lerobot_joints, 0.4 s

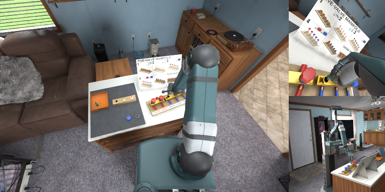R joints 6 49 115 -22 0, 585 -39 942, 0 0 -100, 99 -10 0, 4, tips 15 37 124, 24 55 125, 6 57 125. Torso joints 801. Base. Head 0 56. Camera 12 172 1744, 56 0 -83, 0 -100 0
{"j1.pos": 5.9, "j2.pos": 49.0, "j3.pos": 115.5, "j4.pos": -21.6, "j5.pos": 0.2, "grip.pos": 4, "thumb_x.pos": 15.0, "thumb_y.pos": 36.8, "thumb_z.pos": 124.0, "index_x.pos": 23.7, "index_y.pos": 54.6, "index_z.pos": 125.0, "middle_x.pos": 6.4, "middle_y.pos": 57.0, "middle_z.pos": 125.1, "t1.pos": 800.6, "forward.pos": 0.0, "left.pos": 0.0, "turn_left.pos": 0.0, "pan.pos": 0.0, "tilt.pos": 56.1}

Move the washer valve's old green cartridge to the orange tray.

{"j1.pos": -2.7, "j2.pos": 43.2, "j3.pos": 122.4, "j4.pos": -22.8, "j5.pos": 0.1, "grip.pos": 0, "thumb_x.pos": 16.1, "thumb_y.pos": 48.1, "thumb_z.pos": 120.3, "index_x.pos": 22.3, "index_y.pos": 48.9, "index_z.pos": 122.8, "middle_x.pos": 6.0, "middle_y.pos": 52.1, "middle_z.pos": 122.8, "t1.pos": 800.6, "forward.pos": 0.0, "left.pos": 0.0, "turn_left.pos": 0.0, "pan.pos": -0.2, "tilt.pos": 56.1}
